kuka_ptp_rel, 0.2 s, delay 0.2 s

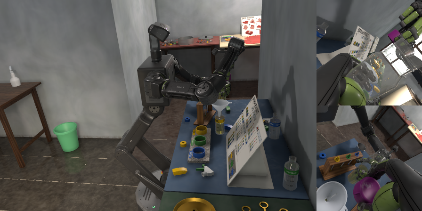R joints 89 29 -53 89 116 -99 -38, 420 -69 1148, -1 0 -100, -31 95 1, 47, tips 15 16 124, 24 77 126, 6 78 125, -10 43 56, -22 42 51. L joints 29 39 -33 105 129 -59 17, 373 41 1032, -65 -76 -1, -76 65 -2, 25, tips 14 -14 123, 23 -60 127, 6 -47 124, -12 -57 120, -27 -74 109. Torso joints 405. Base. Camera 392 -1496 1642, -23 88 -41, 97 20 -11

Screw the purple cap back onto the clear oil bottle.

R: PTP_REL {A1 6.32, A2 -6.08, A3 -8.44, A4 -8.48, A5 7.28, A6 -1.55, A7 -12.52}
R: GRIP(32.7)
L: PTP_REL {A1 0.22, A2 0.11, A3 0.05, A4 0.27, A5 0.01, A6 0.12, A7 0.41}
L: GRIP(9.3)
SET_torso({t1 -2.5})
